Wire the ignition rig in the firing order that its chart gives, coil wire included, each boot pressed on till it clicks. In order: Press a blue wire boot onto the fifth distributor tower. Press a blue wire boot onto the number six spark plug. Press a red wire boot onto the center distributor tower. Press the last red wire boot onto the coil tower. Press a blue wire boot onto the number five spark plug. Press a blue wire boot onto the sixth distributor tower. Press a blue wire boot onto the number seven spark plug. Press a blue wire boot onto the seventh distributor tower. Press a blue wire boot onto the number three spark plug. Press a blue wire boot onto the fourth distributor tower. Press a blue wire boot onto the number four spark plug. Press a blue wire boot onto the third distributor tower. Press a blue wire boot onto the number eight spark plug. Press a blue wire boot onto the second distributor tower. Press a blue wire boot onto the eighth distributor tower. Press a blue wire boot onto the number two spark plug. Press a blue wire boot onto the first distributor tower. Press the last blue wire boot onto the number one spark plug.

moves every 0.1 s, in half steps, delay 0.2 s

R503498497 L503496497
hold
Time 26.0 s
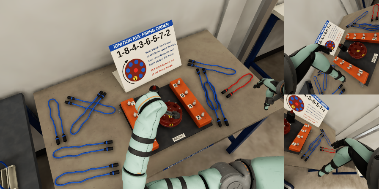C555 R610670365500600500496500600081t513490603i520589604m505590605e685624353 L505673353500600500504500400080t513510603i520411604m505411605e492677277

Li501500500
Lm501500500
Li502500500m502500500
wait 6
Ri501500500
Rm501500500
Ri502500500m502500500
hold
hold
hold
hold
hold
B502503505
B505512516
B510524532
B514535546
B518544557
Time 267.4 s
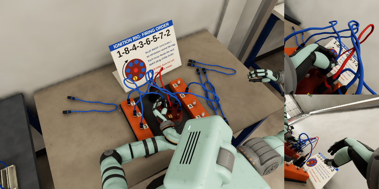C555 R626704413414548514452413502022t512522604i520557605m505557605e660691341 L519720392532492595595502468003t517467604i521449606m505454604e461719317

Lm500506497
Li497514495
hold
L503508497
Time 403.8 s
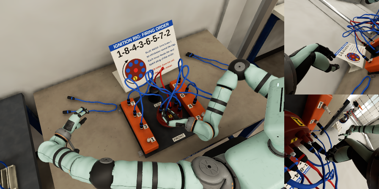C555 R522714374456505589411506455000t513532606i520545606m506544606e597668396 L432703363529566569471575441022t513478605i520443605m505443605e470663291

R501504504491500492500
R500502506491500492500e500482497
R500504503495500494500
R503508500
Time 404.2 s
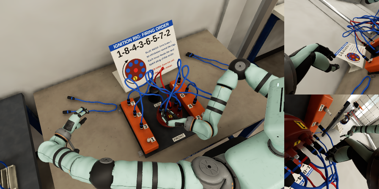C555 R522716375456512589411508455000t513532606i520545606m506544606e598666397 L432703362529566569471575441022t513478605i520443605m505443605e470662291

R503512500
R503512500
R503512500
R503512500
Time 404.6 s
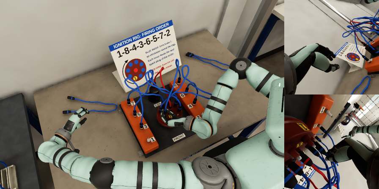C555 R521717376456514589411509455000t513532606i520545606m506544606e598666396 L432703362529566569471575441022t513478605i520443605m505443605e470663291

R503514500
R504516499i497487495
R503516500
R503518500
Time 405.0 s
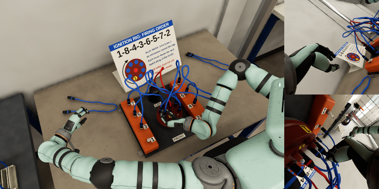C555 R521720376456514589411509455000t512532606i519545606m505544606e597668396 L432703362529566569471575441022t513478605i520443605m505443605e470663291

hold
hold
Ri499487495
hold
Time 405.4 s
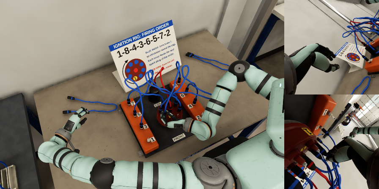C555 R521720375456513589411508455000t511531606i518544606m505544606e597669396 L432702362529566569471575441022t513478605i520443605m505443605e470663291

hold
hold
hold
hold
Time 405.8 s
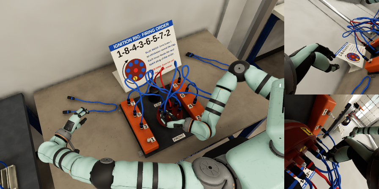C555 R521720375456513589411508455000t512532606i520543606m506544606e597669396 L432703362529566569471575441022t513478605i520443605m505443605e470663291

hold
hold
hold
hold
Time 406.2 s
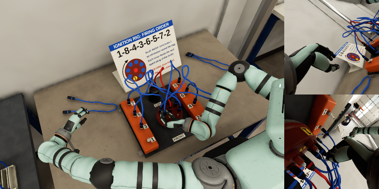C555 R521720375456513589411508455000t512531606i520543606m506544606e597669396 L432703362529566569471575441022t513478605i520443605m505443605e470663291

hold
hold
hold
hold
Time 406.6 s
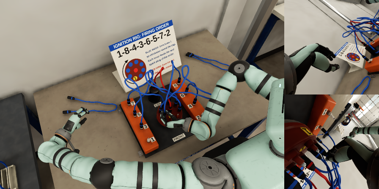C555 R521720375456513589411508455000t512531606i520543606m506544606e597669396 L432703362529566569471575441022t513478605i520443605m505443605e470663291

R507508502t503522492i497490496
R507502502t502516494i499494497m499493496e496494498
R504502502t501503498i500503500m500502499
Rt501492498i501512499m500511499
Rt501490498i501515499m500514499
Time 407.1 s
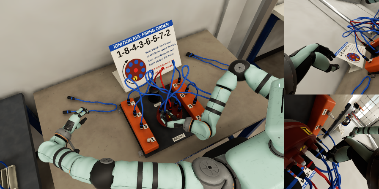C555 R521720376456514589411509455002t511530605i519544606m505545605e597668396 L432703363529566569471575441022t513478605i520443605m505443605e470663291

Rt503491499i501514498m500511500
Rt501495500i500508499m500505500
R505496493t500499500i500501500m500501500
R512494480
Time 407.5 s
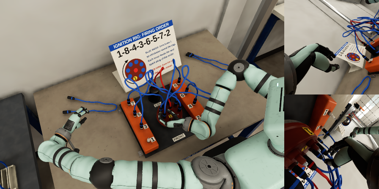C555 R521721376456515589411509455024t513521604i520558605m506557605e597668396 L432703363529566569471575441022t513478605i520443605m505443605e470663291

R521490466497502500500t500501500
R530478461491508495500e497508497
R536462465485516492500
R543446482480520488500
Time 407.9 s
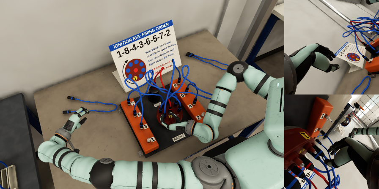C555 R525718370459518589410509457023t513522604i520557605m506557605e597670396 L432703362529566569471575441022t513478605i520443605m505443605e470663291

R549434506477522488500
R553428526475524489500e536472530
R555428540477524491500e544460534
R558432551477522491500e555456535
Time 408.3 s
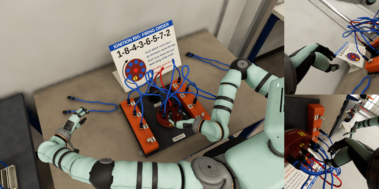C555 R535706370475537590405511469023t513522604i520557605m506557605e602668401 L432703362529566569471575441022t513478605i520443605m505443605e470662291

R560438556476522494500
R564444561476522496500
R567450567477522498500
R567458574479522500500
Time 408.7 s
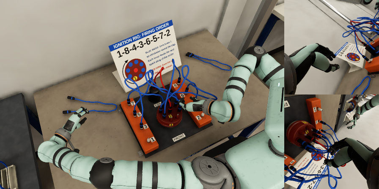C555 R548693382491554584402511482023t513522604i520557605m506557605e617658409 L432703362529566569471575441022t513478605i520443605m505443605e470662291

R570466577480522501500
R571474579481522503500e606504523
R572480580483522504500e608516517
R571490581484520506500
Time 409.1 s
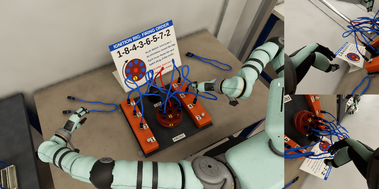C555 R563687398503566575400509496023t513522604i520557605m506557605e640656416 L432703362529566569471575441022t513478605i520443605m505443605e470663291

R571496581485520507500
R571504581488520507500
R570508580491520508500
R568516581491520508500
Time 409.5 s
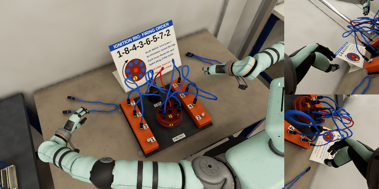C555 R579686416509575566401504510023t513522604i520557605m506557605e664661416 L432703362529566569471575441022t513478605i520443605m505443605e470663291

R567522580494518508500
R567526580495520509500
R566530578498520510500
R564536577499520508500
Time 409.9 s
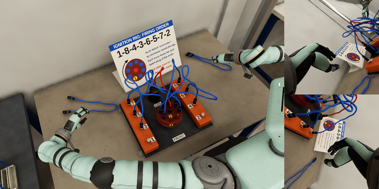C555 R593692434514580559403499524023t513522604i520557605m506557605e683666410 L432703362529566569471575441022t513478605i520443605m505443605e470663291

R563538575501520510500
R560544575501520510500
R559548573502520509500
R556552570505520509500
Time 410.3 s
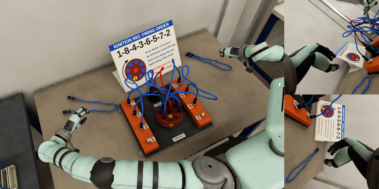C555 R606701451516581556408492539023t513522604i520557605m506557605e693670404 L432703362529566569471575441022t513478605i520443605m505443605e470663291

R554556567505522509500
R551562567505522509500
R548566564506522508500
R543570558508522506500
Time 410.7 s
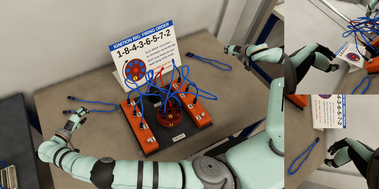C555 R618714467520581555416485552023t513522604i520557605m506557605e697676402 L432703362529566569471575441022t513478605i520443605m505443605e470663291

R538572552508522506500
R530570542508520504500
R521568532508518504500
R514560520508516504500
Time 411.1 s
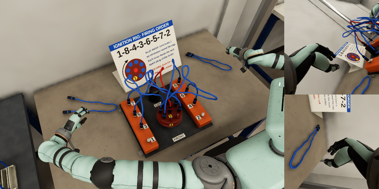C555 R627730479526579555426479564023t513522604i520557605m506557605e695687401 L432703363529566569471575441022t513478605i520443605m505443605e470663291

R509552511507512502500
R504542505504508502500
R501530502503506500500
R500516500
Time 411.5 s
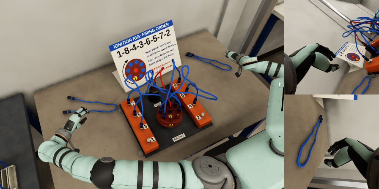C555 R630742483529577556433475570023t513522604i520557605m506557605e692697400 L432703363529566569471575441022t513478605i520443605m505443605e470663291

hold
R500498497
hold
hold
hold
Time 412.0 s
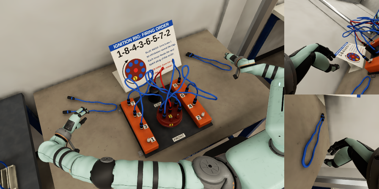C555 R629744483531577556434475571023t513522604i520557605m506557605e691699400 L432703362529566569471575441022t513478605i520443605m505443605e470663291

R502510499
R500524500501500502500
R498536501
R498540501501500504500
R500538500
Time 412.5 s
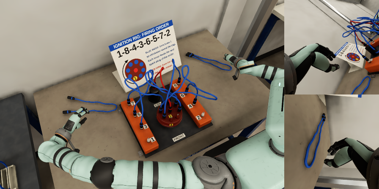C555 R629748483530577557434474570023t513522604i520557605m506557605e690703399 L432703362529566569471575441022t513478605i520443605m505443605e470663291

R500532500e487518500
R502526499e488512502
R502518496e492512499
R501508486e500508494
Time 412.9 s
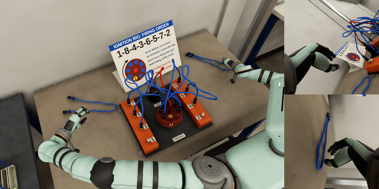C555 R629757483529577557434473570023t513522604i520557605m506557605e688707398 L432703363529566569471575441022t513478605i520443605m505443605e470663291

R501502470e509506489
R501498455e517506483
R501498442e522508479
R500498438t501499501e522510479
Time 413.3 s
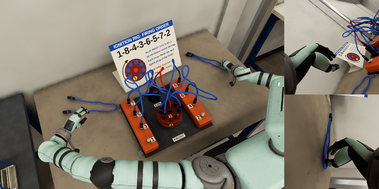C555 R628759479529577557434473570022t512523604i520557605m506557605e690708396 L432703362529566569471575441022t513478605i520443605m505443605e470663291

R499498436e519512479
R499498436e518512477
R500498438e516512479
R500498438e513512478
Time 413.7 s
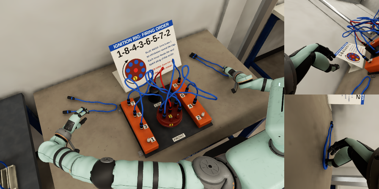C555 R628758465529577557434472570022t512523605i520557605m506557605e695710390 L432703362529566569471575441022t513478605i520443605m505443605e470663291

R499500436e512514477
R499500436e511514475
R500498438e509516477
R500498438500502500500t501498500e509516477
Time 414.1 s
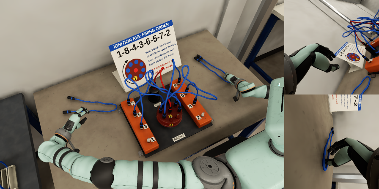C555 R627759451529577557434473570022t512523605i520557605m506557605e699713385 L432703362529566569471575441022t513478605i520443605m505443605e470663291

R500500438t501498500
R500500438
R499498436
R499498436
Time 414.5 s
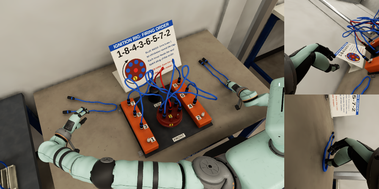C555 R627758437529577557435472571022t512522604i520557605m506557605e701716379 L432703362529566569471575441022t513478605i520443605m505443605e470663291

R500500440
R499500452
R499498464e500508487
R502486480
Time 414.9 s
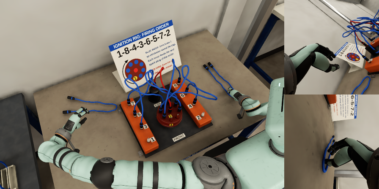C555 R626758424529577557435472571023t513522605i520557605m506557605e702721372 L432703362529566569471575441022t513478605i520443605m505443605e470663291

R503468495
R503450500t500501500
R502438499t499501500
R502436499e500490516
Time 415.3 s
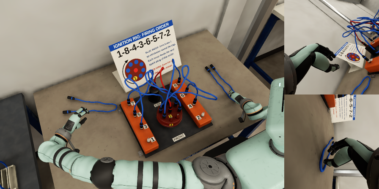C555 R626754421529577557435473571024t513521605i520557605m506557605e703720372 L432703362529566569471575441022t513478605i520443605m505443605e470663291

R503444500
R503466500
R503486500
hold
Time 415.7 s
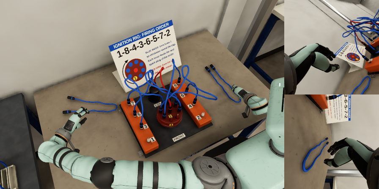C555 R626742421529577557435473571023t513522605i520557605m506557605e703718374 L432703362529566569471575441022t513478605i520443605m505443605e470663291

R502498499
R501498502
R497496513500508503500
R493494526498516507500
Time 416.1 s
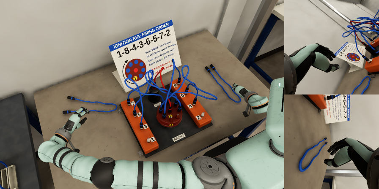C555 R626741421529577557435473571023t513522605i520557605m506557605e703719374 L432703362529566569471575441022t513478605i520443605m505443605e470663291

R490498547498520510500
R491502567499524511500
R490504579497526513500e452518530
R490504584497528515500e446514535
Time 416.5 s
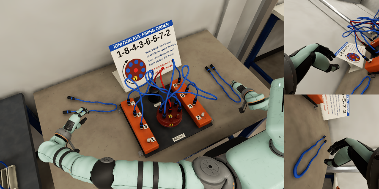C555 R624741429532579552446471579023t513522605i520557605m506557605e695725377 L432703362529566569471575441022t513478605i520443605m505443605e470663291

R490502581497530515500e440516532
R489498574497532515500e435516528
R490494569500532516500
R492492562500532516500
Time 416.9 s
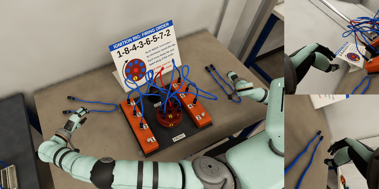C555 R622743447534584542468469589023t513522605i520557605m506557605e682728384 L432703363529566569471575441022t513478605i520443605m505443605e470663291

R492490553499532517500
R493488548499532517500
R492488540499532514500
R493488535499532514500
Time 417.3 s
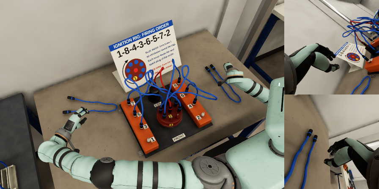C555 R619741460532589532495468595023t513522605i520557605m506557605e667730388 L432703362529566569471575441022t513478605i520443605m505443605e470663291

R493486529499532514500e443492519
R495486525499532514500
R494486521500532516500
R494486518500532516500
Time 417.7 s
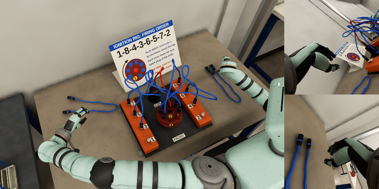C555 R617739467529593522521471593023t513522605i520557605m506557605e654729392 L432703362529566569471575441022t513478605i520443605m505443605e470663291

R494486515497532515500
R496488511497532515500
R495490507499532514500
R495492507499532514500
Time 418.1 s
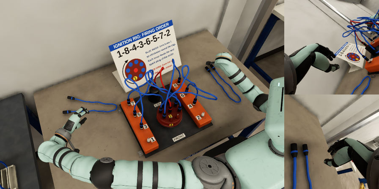C555 R615737471522596514547477585023t513522605i520557605m506557605e641726393 L432703362529566569471575441022t513478605i520443605m505443605e470663291

R495494504499532514500
R495494504499532514500
R497496503499532514500
R497500500499532514500e469474510
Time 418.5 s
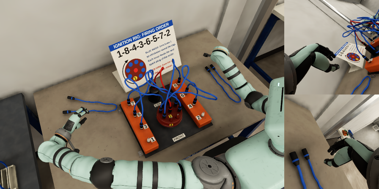C555 R613736472513599507571486569023t513522605i520557605m506557605e631722394 L432703362529566569471575441022t513478605i520443605m505443605e470663291

R497506500497532513500
R497512500496530514500
R500518500497526513500
R502518499499520508500
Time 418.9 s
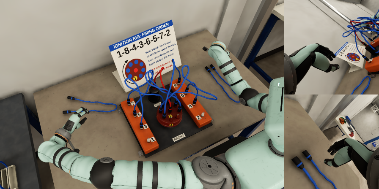C555 R612738472505600503585494552023t513522605i520557605m506557605e624717396 L432703362529566569471575441022t513478605i520443605m505443605e470663291

R502510499500512506500
hold
hold
hold
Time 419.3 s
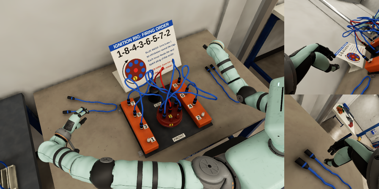C555 R611741473499600502591500541023t513522605i520557605m506557605e622715396 L432703363529566569471575441022t513478605i520443605m505443605e470663291

R504518499
R504538499
R506548500
R504552502501498502500
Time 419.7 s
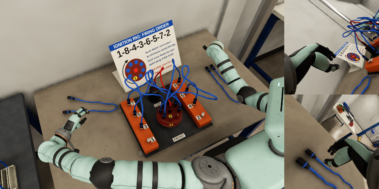C555 R611746473499600502591500541023t513522605i520557605m506557605e623716396 L432703362529566569471575441022t513478605i520443605m505443605e470663291

R503550500
R502542499
R503532497
R504522499
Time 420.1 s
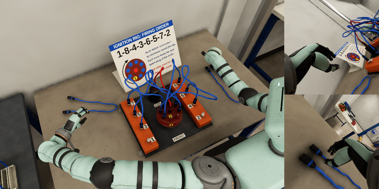C555 R611757473499600502591500541023t513522605i520557605m506557605e626718396 L432703363529566569471575441022t513478605i520443605m505443605e470663291

R504510499
R503502497500500500500
hold
Rt500502500i500498500m500498500
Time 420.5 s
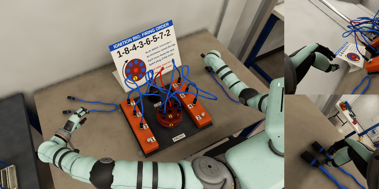C555 R611759473499600503591500541022t513522605i520557605m506557605e626718396 L432703362529566569471575441022t513478605i520443605m505443605e470663291

Rt500503499i499500500m500499500
Rt501507498i499498499m500497499
R504502499t501512497i499496499m500496498
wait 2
Ri500498500m500498500
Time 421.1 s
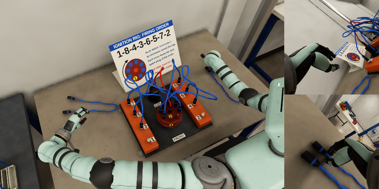C555 R612760473499600502591500542012t513530603i519554604m506553604e626719396 L432703362529566569471575441022t513478605i520443605m505443605e470663291

Rt500502500i500498500
Ri500498500
Rt500503500i500497500m500498500
Rt500503499
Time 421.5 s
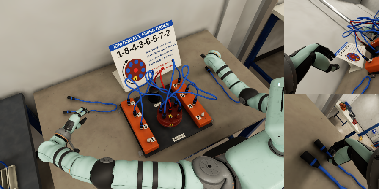C555 R612760473499600503591499541006t513533602i519552604m506552603e626719396 L432703362529566569471575441022t513478605i520443605m505443605e470663291

Rm499497500
Rt500504499i500496499
Rm500497499
Rm500497499
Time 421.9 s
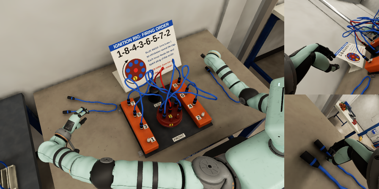C555 R612760473499600503591499541006t513533602i520552605m505551604e626719396 L432703362529566569471575441022t513478605i520443605m505443605e470663291

hold
hold
Rt501510496i499494498m500494498
R502498499t501512495i499493498m500493497
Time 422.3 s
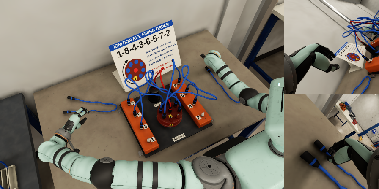C555 R612760473499600503591499541005t513534603i520551605m505551604e626719396 L432703362529566569471575441022t513478605i520443605m505443605e470663291

Ri499492498
R502494499t501512495
R503480497t501513495
R503462497502498499500m499492497
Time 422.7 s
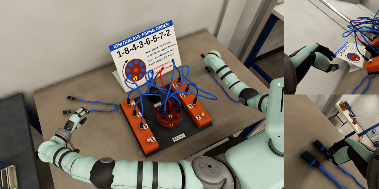C555 R612760473499600502591500541004t514534603i520551605m506550604e626718396 L432703362529566569471575441022t513478605i520443605m505443605e470663291

R506442495509492492500e506510495
R512428493518486485500i498492497
R518420490521480482500t501514494
R521422490520480483500
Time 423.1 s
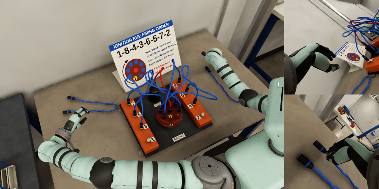C555 R613748473505599510588491546004t513534603i520550605m505550605e628722393 L432703363529566569471575441022t513478605i520443605m505443605e470663291

R516450494512488490500
R506482498503496495500
R503496500500500497500
hold
